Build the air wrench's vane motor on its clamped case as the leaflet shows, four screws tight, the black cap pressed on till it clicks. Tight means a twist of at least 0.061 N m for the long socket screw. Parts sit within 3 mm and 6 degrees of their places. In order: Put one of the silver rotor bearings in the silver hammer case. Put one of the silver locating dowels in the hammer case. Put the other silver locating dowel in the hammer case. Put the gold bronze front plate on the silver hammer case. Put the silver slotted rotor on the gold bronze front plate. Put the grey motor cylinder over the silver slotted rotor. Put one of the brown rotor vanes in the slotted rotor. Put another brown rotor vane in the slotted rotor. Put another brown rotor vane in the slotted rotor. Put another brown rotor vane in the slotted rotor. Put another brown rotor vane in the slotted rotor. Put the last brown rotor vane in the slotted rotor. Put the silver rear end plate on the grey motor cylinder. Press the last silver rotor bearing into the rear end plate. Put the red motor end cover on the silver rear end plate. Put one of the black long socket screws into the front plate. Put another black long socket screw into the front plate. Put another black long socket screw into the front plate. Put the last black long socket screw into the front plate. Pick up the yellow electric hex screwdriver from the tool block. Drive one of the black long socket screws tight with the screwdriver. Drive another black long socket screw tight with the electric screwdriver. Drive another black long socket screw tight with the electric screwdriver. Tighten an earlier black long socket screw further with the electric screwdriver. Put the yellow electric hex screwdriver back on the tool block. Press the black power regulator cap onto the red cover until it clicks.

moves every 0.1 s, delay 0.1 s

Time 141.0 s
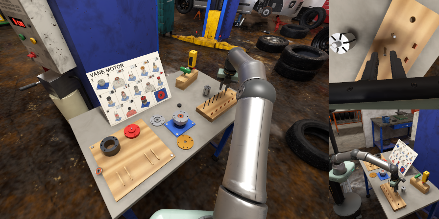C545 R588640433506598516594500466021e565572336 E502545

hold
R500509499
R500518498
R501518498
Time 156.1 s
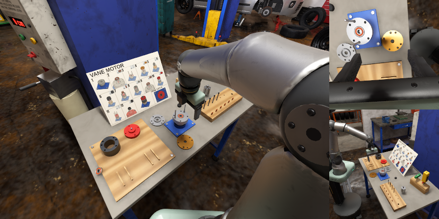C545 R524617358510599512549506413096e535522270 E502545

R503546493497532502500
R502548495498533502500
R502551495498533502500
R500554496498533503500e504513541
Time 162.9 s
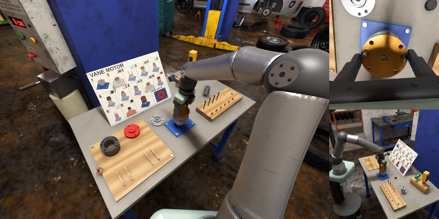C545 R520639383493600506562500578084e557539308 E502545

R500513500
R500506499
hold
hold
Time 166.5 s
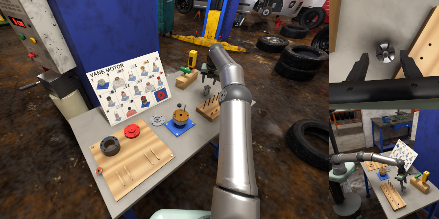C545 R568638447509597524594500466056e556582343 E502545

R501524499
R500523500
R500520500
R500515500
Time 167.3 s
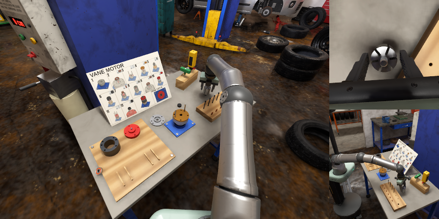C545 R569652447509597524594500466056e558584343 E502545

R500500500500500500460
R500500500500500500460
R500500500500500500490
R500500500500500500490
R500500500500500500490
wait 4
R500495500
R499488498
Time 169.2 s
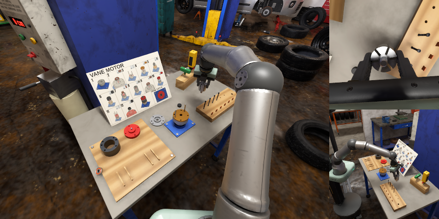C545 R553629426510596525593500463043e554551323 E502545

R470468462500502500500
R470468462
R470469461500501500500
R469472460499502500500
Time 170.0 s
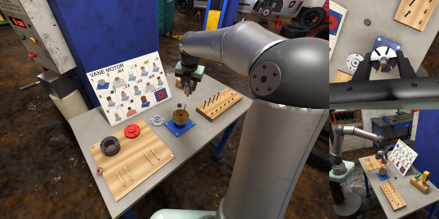C545 R524609389511596525591500458043e539527290 E502545

R489544487
R496539494500501500500
R499525498
R499512499e504503507
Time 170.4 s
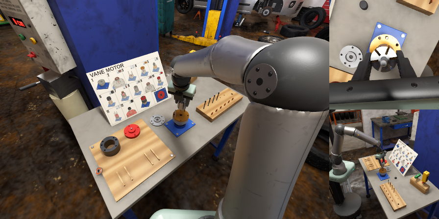C545 R520627383512596524590500456043e538529293 E502545

R500503499e504502503
R501500500e501501501
Re499500500
hold
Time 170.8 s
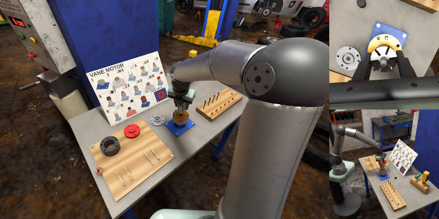C545 R520629383512596524590500456043e539529294 E502545

hold
R500501500500501500500
R500504500
R501505500
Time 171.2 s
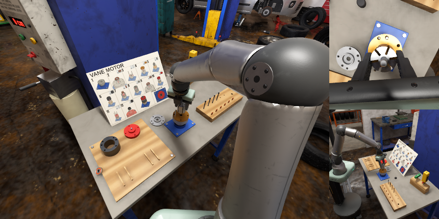C545 R520630384512596524590500456043e539530295 E502545

R501506499
R500510499
R500513500
R500510500
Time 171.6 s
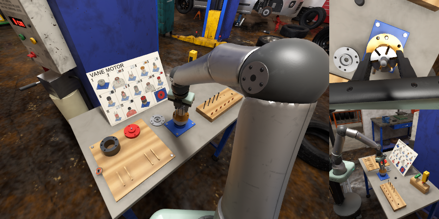C545 R520635383512596524590500456043e539531297 E502545

R500506499
R500503499
hold
hold
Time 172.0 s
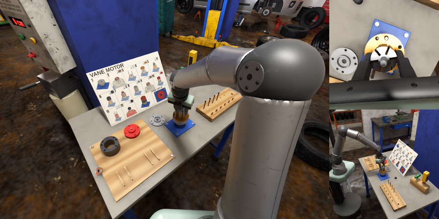C545 R520637383512596524590500455043e539531298 E502545

hold
R500500500500500500510
R500500500500500500507
hold
R500500500
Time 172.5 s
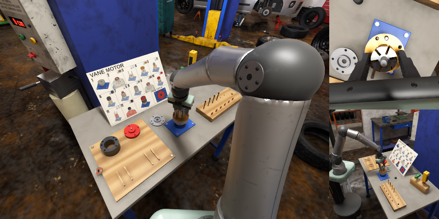C545 R520637383512596524590500455050e539531298 E502545

R500494500
R500484500
R495474498499496501540
R485469495496488501540
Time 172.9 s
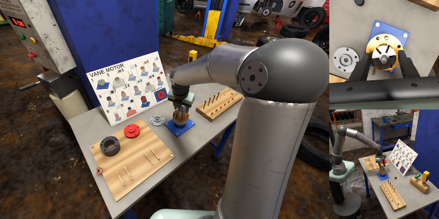C545 R519631383511597524591500458063e539530295 E502545

R479473493494485500534
R477484493495487500500
R483494495496492501500
R492499497
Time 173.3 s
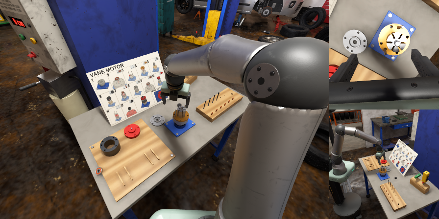C545 R510622380507598518597498476097e539529293 E502545

R499500499500499500500
R500500500
hold
hold
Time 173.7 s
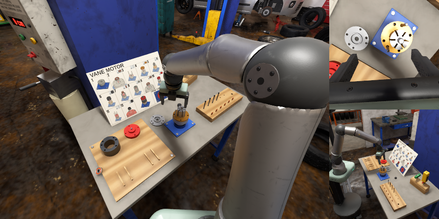C545 R510623380506598518597498477097e539529293 E502545

hold
R500499500
R498498499
R490495495499497500500
R479494490497494500500
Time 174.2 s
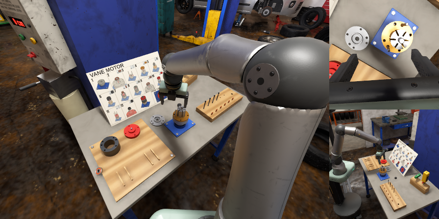C545 R508622379506598518598498478097e538529293 E502545

R465501484497492500500
R454510480497491500500
R450514477496491500500
R450515476496491501500
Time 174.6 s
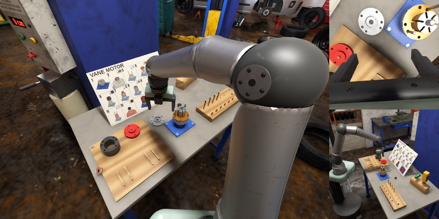C545 R492624372504599514599497490097e535529294 E502545

R450515476497491501500e488507514
R450514477497491500500
R450514477496491500500
R449514477496491501500
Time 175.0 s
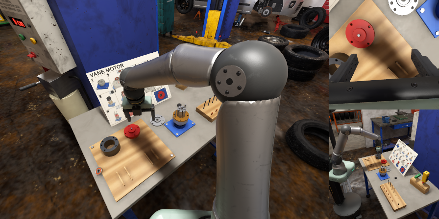C545 R467631360502600508600497505097e527533301 E502545

R450515477497491501500
R450515477497491501500
R450514476496491501500
R454515478497491500500
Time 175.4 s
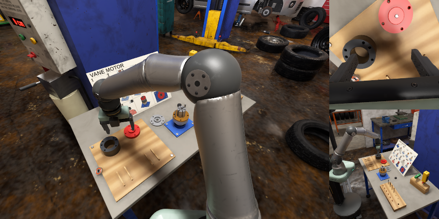C545 R444638350501600503598499519097e515540308 E502545

R468518485498493500500
R483520492498495501500
R494513497
hold
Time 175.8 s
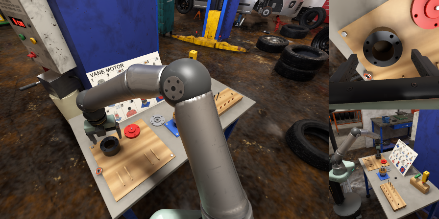C545 R435645345500600500596500527097e509545312 E502545

hold
hold
R500509500
R500518500e498508509
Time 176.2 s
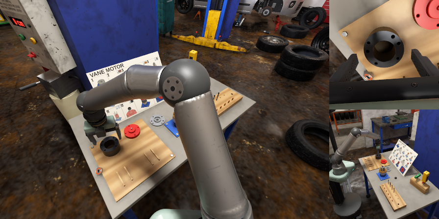C545 R435646345500600500596500527097e508546313 E502545

R500522500
R501522500
R500518499
R500513500
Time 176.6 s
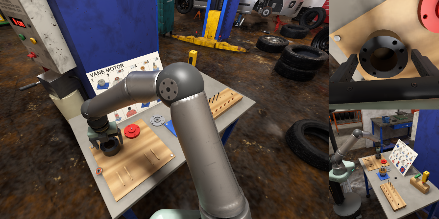C545 R435656345500600500596500527097e506549316 E502545

R500507500
hold
hold
R500500500500500500460
R500500500500500500460
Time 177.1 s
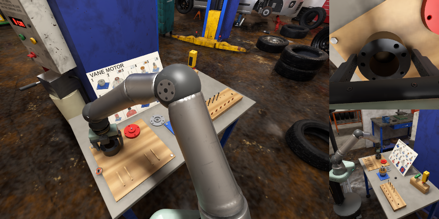C545 R435657345500600500596500527097e506550317 E502545

R500500500500500500460
R501500500500500500490
R500500500500500500490
R500500500500500500490
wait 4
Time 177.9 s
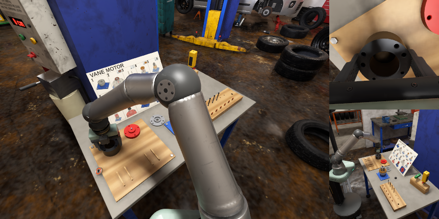C545 R435658345500600500596500527084e506550317 E502545

R500495500
R503489501
R514476507500498500500
R529468514500497500500
R543465520500497500500
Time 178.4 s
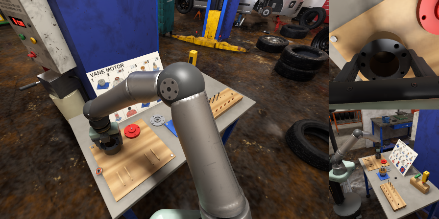C545 R438654346500600500596500528084e509548316 E502545

R549468523500497500500
R552472523500496500500
R552474524500496500500e535487490
R553474524500497500500
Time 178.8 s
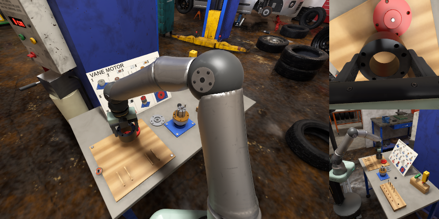C545 R461640357500600500594500535084e528538310 E502545

R553474524500497500500
R552475523500497500500
R552475524500497500500
R552474524500496500500
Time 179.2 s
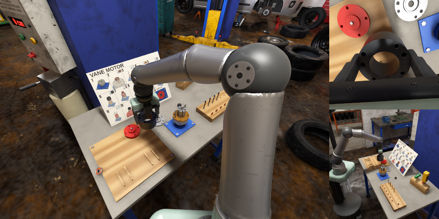C545 R485630367500600499592501539084e540534304 E502545

R552474523500496500500
R552475523501497500500
R550477523501497499500e519501498
R543486520500497499500
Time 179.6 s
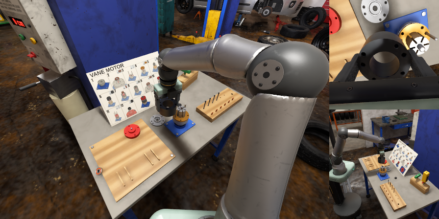C545 R505621376500600499590501544084e546533301 E502545

R534497515500497500500
R517504508
R505508502
R499510499
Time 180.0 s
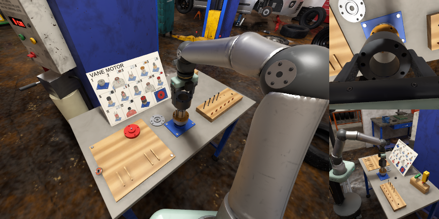C545 R520620383500600500588500548084e552535303 E502545

R499508499
hold
R500498500
hold
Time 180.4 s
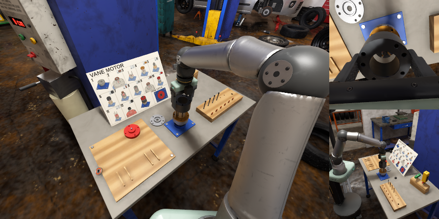C545 R520624383500600500588500548084e552536304 E502545

hold
R500499499
R501501499
R501503500
R500502500
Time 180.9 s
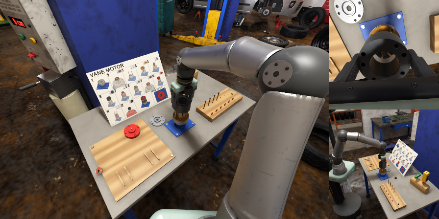C545 R520625383500600500588500547084e553536305 E502545

R499501499
R500499499
hold
hold
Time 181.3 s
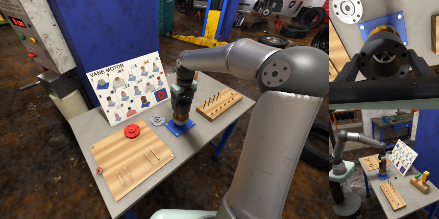C545 R520627383500600500588500547084e553536305 E502545

hold
R500501500
R500508500
R500515499
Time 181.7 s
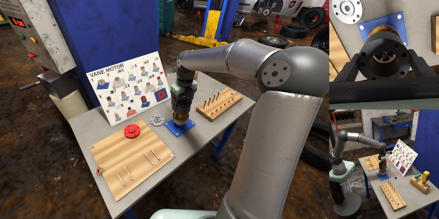C545 R520628383500600500588500547084e553537306 E502545

R500519499
R500516500
R500510500
R500503499
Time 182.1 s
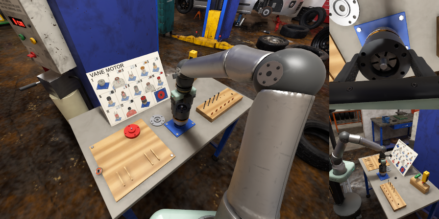C545 R520637383500600500588500547084e553539309 E502545

hold
hold
R500500499500500501510
R500500499500500501507
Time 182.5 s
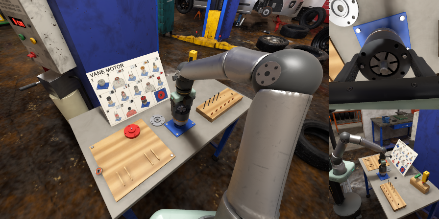C545 R520639383500600500588500547084e553539310 E502545

R500498499500500500500
R500486500
R501473500500502500500
R505467501500513500500
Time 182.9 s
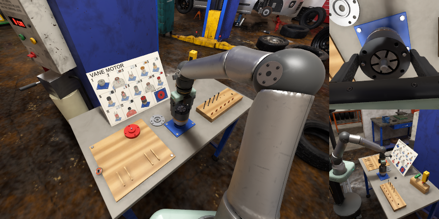C545 R520634383499600500588500547091e553537307 E502545

R511469503500524500500
R523482507499530500500
R536498511499533500460e507502501
R546513513500534500460e512507507
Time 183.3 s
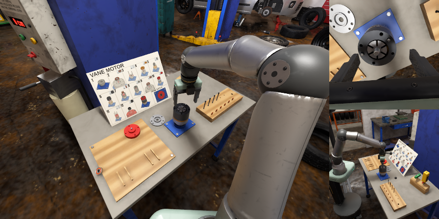C545 R528624386499600500599501511090e553536304 E502545

R551521514500534499460e514510510
R553525515500533499468
R552526515500533500500
R549528513500533500500
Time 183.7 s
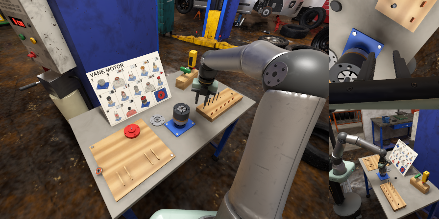C545 R550633392500600500592500460018e559541310 E502545

R543530512500532499500
R527530508500526499500
R511527503501518500500
R502516501501509500500
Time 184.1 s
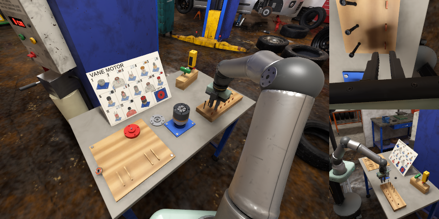C545 R566646396500600499566500424018e562547316 E502545

R500504500
hold
hold
R500506499
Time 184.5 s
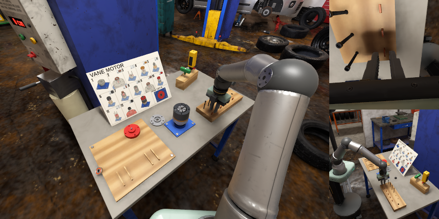C545 R566649396500600500562500421018e562547317 E502545

R501511499500499500500
R501511500
R500508500
hold
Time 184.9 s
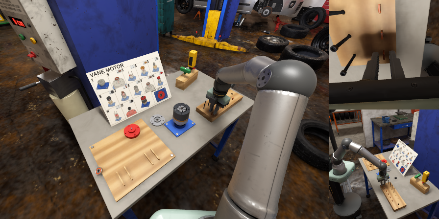C545 R566652396500600500562500422018e563548318 E502545

hold
R500500500500500500482
hold
hold
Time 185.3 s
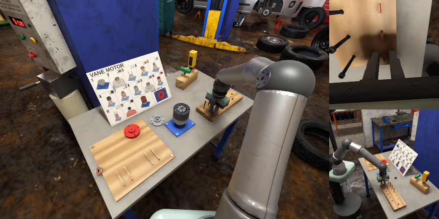C545 R566653396500600500562500422002e563549318 E502545

hold
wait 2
R500493500
R500485500
R500480500
